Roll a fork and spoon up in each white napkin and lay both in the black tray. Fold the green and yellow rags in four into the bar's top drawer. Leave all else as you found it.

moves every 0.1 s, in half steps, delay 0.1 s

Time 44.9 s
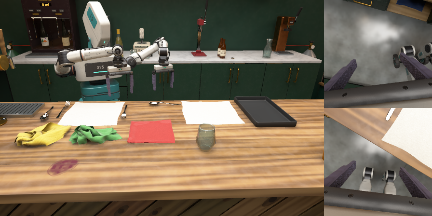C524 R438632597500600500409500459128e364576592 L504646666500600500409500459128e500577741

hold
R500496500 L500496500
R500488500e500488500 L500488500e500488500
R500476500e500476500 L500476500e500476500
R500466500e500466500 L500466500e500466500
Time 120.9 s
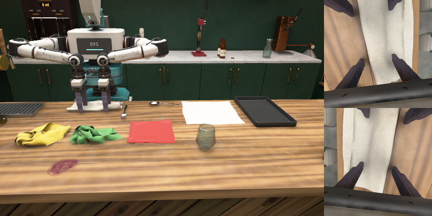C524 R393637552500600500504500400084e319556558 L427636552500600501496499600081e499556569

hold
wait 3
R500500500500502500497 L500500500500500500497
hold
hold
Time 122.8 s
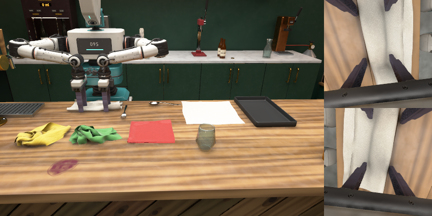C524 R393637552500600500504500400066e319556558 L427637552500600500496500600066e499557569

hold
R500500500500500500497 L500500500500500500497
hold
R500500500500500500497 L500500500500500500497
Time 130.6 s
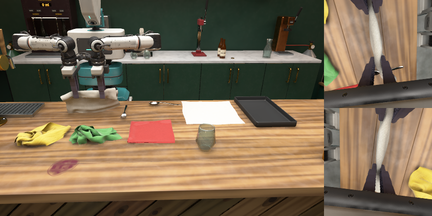C524 R394612534500599514504514401010e327548557 L427612534500599514496486599018e490548566

hold
hold
hold
hold
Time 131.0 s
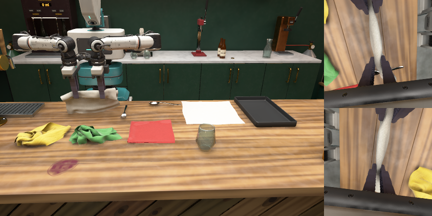C524 R394612534500599514504514401010e327548557 L427612534500599514496486599018e490548566

hold
hold
hold
hold
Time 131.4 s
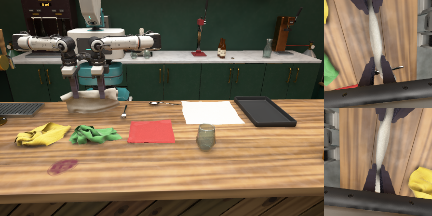C524 R394612534500599514504514401010e327548557 L427612534500599514496486599018e490548566

hold
hold
hold
hold
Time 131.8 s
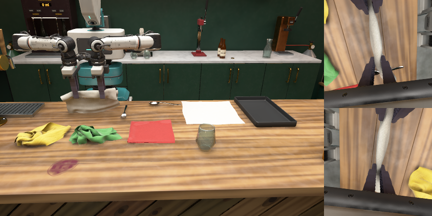C524 R394612534500599514504514401010e327548557 L427612534500599514496486599018e490548566

hold
hold
hold
R500498500 L500496504
R500482506494502500500 L500482510496502500500
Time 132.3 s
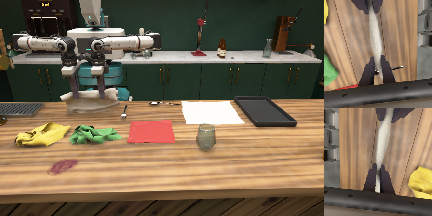C524 R394612534500599514504514401010e327548557 L427612534500599514496486599018e490548566

R498466514490502500500 L499466518490502500500
R497460520488500500500 L499458522488502502500
R499458520486502502500 L499458522490500502500
R499460518486502502500 L499460522490500500500
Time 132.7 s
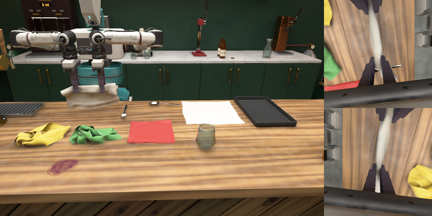C524 R394605537500600507504507400010e324545559 L427605538500600506496494600018e493544568

R499462518488502500500e488468512 L499462522490502500500e512470514
R498476512 L500476514
L500492506
L500500500
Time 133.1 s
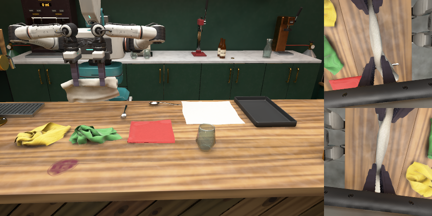C524 R394599541500600500504500400010e322539561 L427598541500600500496500600018e495539571

hold
hold
hold
hold
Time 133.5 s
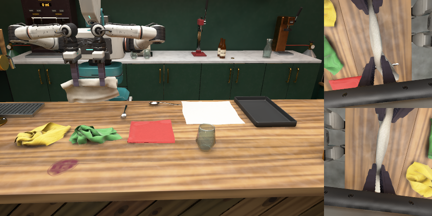C524 R394599540500600500504500400010e322539561 L427598541500600500496500600018e495539571

hold
B499500501
B498500503
B497500505
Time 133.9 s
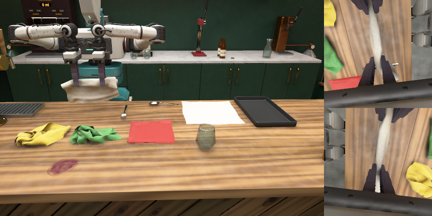C524 R394599541500600500504500400010e322539561 L427599541500600500495500600018e495539571

B495500508
B494500511
R500498500 B493500513
B492500514
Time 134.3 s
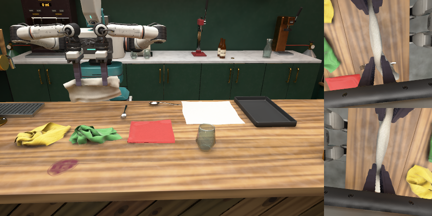C524 R397599543500600500507500400010e324539561 L430598544500600500493500600018e497539575

B491500515
B490500516
B490500516
B490500516
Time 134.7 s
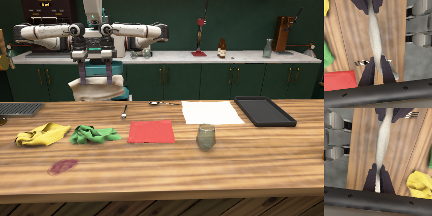C524 R402599547500600500512500401010e328539561 L435598550500600500488500599018e500539584

B491500515
B491499514
B492499513
B493500512
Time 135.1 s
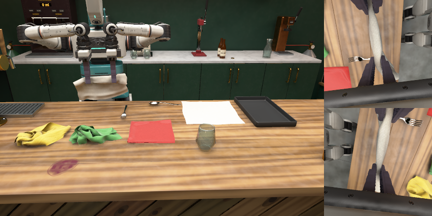C524 R406599551500600500516500401010e332539562 L439598556500600500484500599018e503539593

B495500510
B496500507
B497500504
R498500498
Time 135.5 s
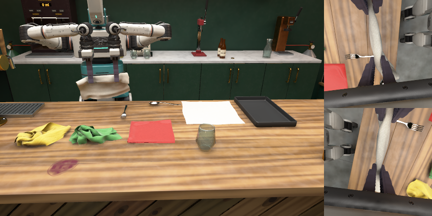C524 R408599554500600500519500402010e334539563 L441598559500600500481500598018e504539599

B499500501
B499500503
B497500506
B495500509
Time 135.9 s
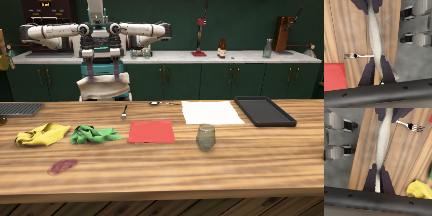C524 R409599554500600500520500402010e335539563 L442598560500600500480500598018e504539600

B493500511
B492500513
B492500514
B491500515
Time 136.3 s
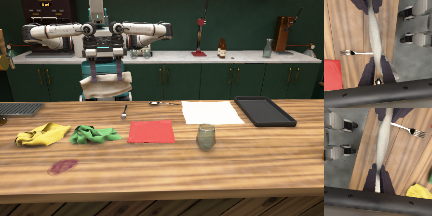C524 R412599558500600500523500403010e337539564 L445598565500600500477500597018e506539606

B490500516
B490500516
B490500516
B491500516
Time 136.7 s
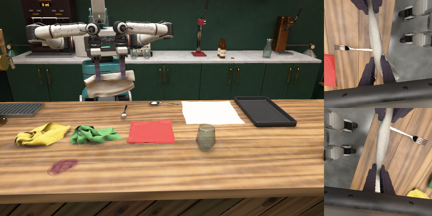C524 R416599563500600500528500404010e341539565 L449598571500600500472500596018e507539616

B491500515
B492500514
B493500512
B494500510
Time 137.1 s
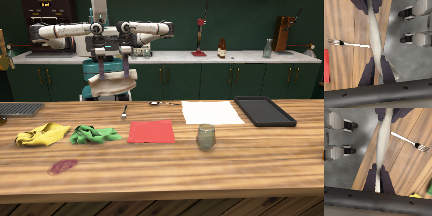C524 R420599567500600500532500405010e345539566 L452598577500600500468500595018e509539625

B495500508
B497500506
hold
B499500501
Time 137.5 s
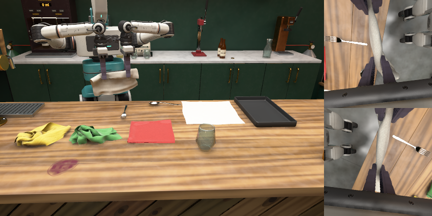C524 R422599570500600500534500406010e347539567 L453598580500600500465500594018e509539630

B498500502
B496500506
B495500509
B493500511
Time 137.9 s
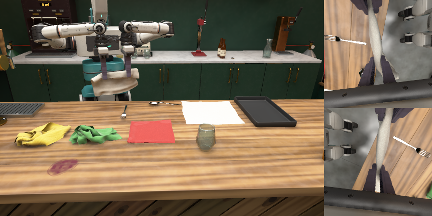C524 R423599571500600500535500406010e348539567 L454598582500600500464500593018e509539632

B492499513
B491499515
B491500515
B491500515
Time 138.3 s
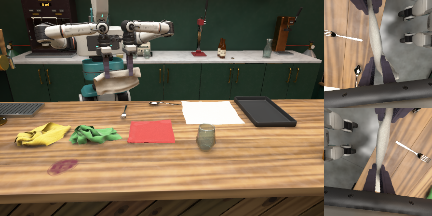C524 R425599576500600500539500408010e351539569 L456598588500600500460500592018e509539639

B491500516
B491500515
B492500513
B493500511
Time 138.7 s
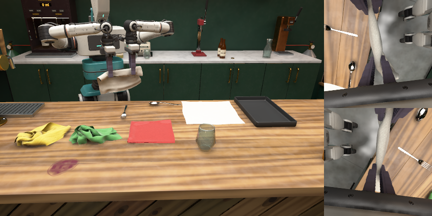C524 R429599581500600500544500410010e354539570 L459598595500600500456500590018e510539649

B495500509
B497500506
hold
B500500501
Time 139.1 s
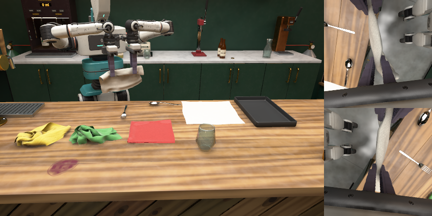C524 R430599584500600500546500411010e356539572 L460598598500600500454500589018e509539654

B500500502
B501500505
B501500507
B502500509
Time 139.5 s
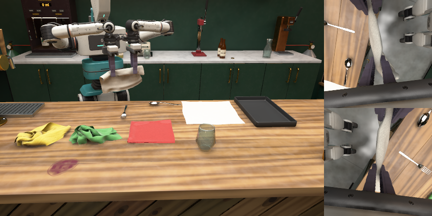C524 R431599584500600500547500412010e357539571 L461598599500600500453500588018e510539655

B502500511
B503500513
B503500514
B503500515
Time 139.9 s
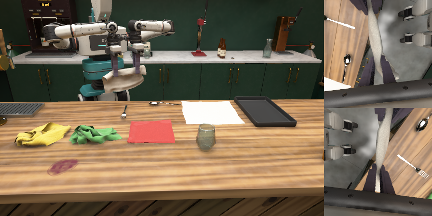C524 R435599584500600500550500413010e362539569 L464598600500600500450500587018e511539658

B503500516
B503500517
B503500517
B503500516
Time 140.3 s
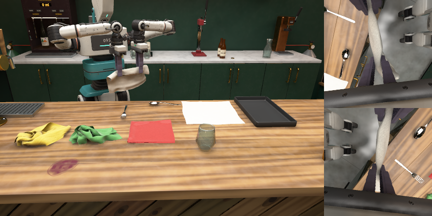C524 R441599585500600500554500416010e368539567 L469598603500600500446500584018e513539663

B503500515
B503500515
B503500514
B503500513
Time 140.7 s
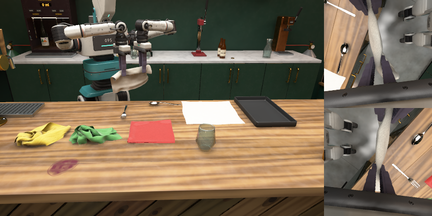C524 R446599587500600500558500419010e374539565 L473598605499600500442500582018e514539667

B503500511
B502500509
B501500507
B501500505
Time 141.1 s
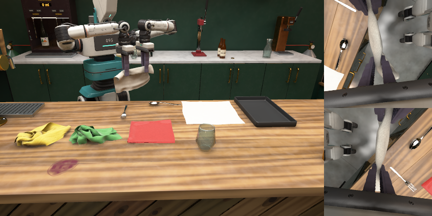C524 R450599588500600500561500420010e379539563 L476598607499600500440500580018e515539671

B501500503
hold
B500500502
B501500505
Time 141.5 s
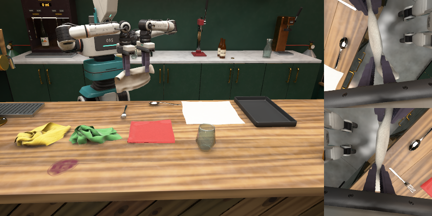C524 R451599588500600500561500421010e380539563 L477598608499600500439500579018e515539672

B501500507
B502500509
B502500511
B503500513
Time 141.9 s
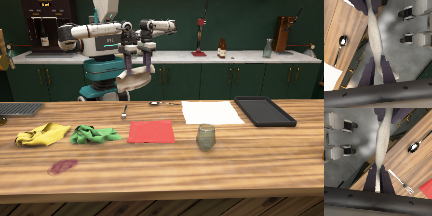C524 R453599589500600500563500422010e383539562 L479598609500600500437500578018e516539674

B503500515
B503500516
B503500516
B503500516
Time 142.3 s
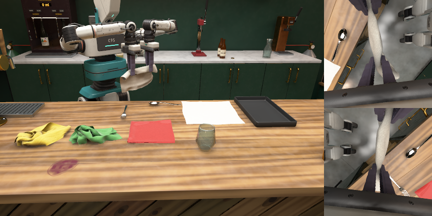C524 R458599591500600500567500425010e389539561 L483598612499600500434500575018e517539678

B503500516
B504500516
B503500515
B503500514
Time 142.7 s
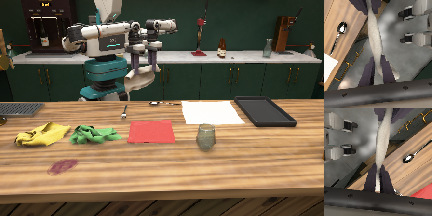C524 R464599593500600500570500429010e396539559 L487598616499600500430500571018e518539683

B502500512
B502500510
B502500508
L501500501500500500506 B501500505
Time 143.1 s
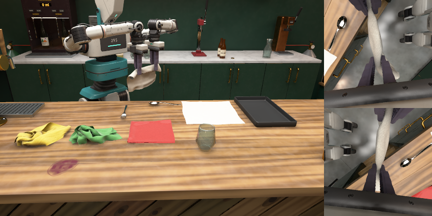C524 R467599595500600500573500431010e401539559 L490598618499600500427500569018e518539687

B500500503
hold
B501500502
B501500504
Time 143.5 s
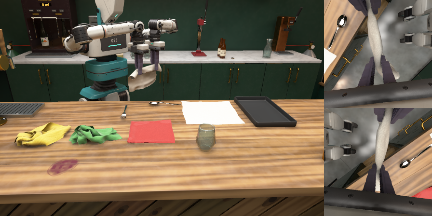C524 R468599595500600500573500432010e403539559 L491598619499600500427500568018e518539689

B502500507
B502501509
B502501512
B502500513
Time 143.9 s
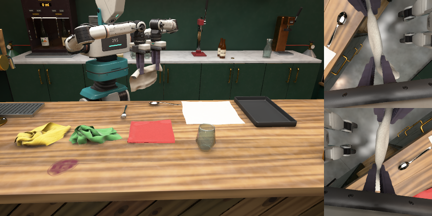C524 R471599596500600500575500434010e405539558 L493598621499600500426500567018e518539691

B503499514
B504500515
B504500516
B503500517
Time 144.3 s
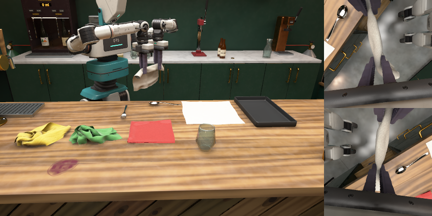C524 R475599599500600500578500437010e412539558 L496598624499600500423500563018e519539695

B503500517
B503500516
B503500514
B503500513
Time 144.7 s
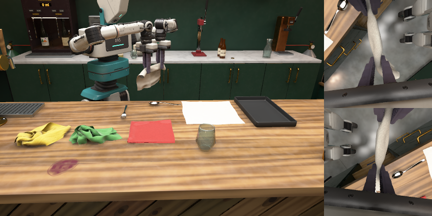C524 R480599602500600500581500441010e419539558 L499598628499600500419500559018e518539700

B502500512
B502500510
B502500508
B501500506
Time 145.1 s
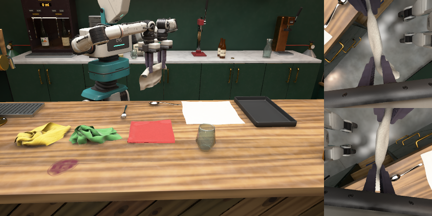C524 R483599604500600500583500444010e424539558 L502598631499600500417500556018e518539704

hold
hold
B501500502
R498500497498500501497 B501500505
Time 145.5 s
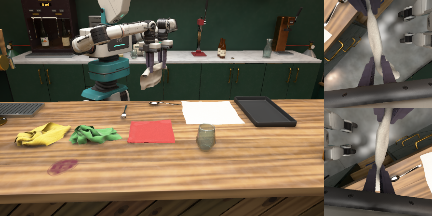C524 R484599605500600500583500445010e425539558 L502598632499600500417500556018e518539705

B501500508
B502500510
B503500511
L504502502502498499506 B503500513
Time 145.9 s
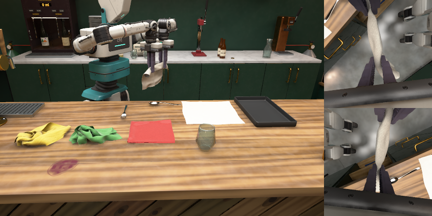C524 R486599607500600500585500448009e428539558 L504598634499600500416500554019e518539707

B503500515
B503500516
L501500502500500500500 B503500516
B503500516
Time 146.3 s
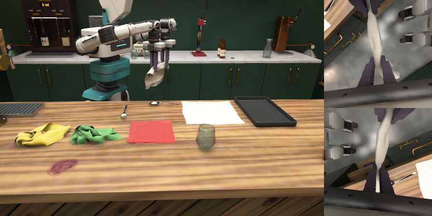C524 R490599610500600500588500452009e434539559 L507599638500600500413500549019e517539712

B503500516
B503500515
B503500514
B503500513
